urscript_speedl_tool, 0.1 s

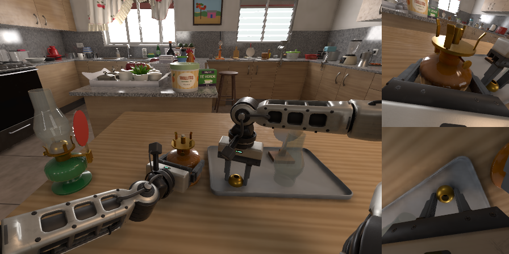R 133 358 410, 0 100 0, -93 0 38, 41. L -19 322 451, 40 17 90, 92 1 -40, 99. Base. Head -38 25. Camera 1177, 0 42 91, 100 0 0

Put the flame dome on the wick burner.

speedl(in_tool([0.000, 0.000, -0.085, 0.00, 0.00, 0.00]), a=5) # right
rq_move(177) # right
speedl(in_tool([0.000, 0.000, 0.000, 0.00, 0.00, 0.00]), a=5) # left
rq_move(46) # left
set_base([0.000, 0.000, 0.00])
set_head([0.00, 0.00])
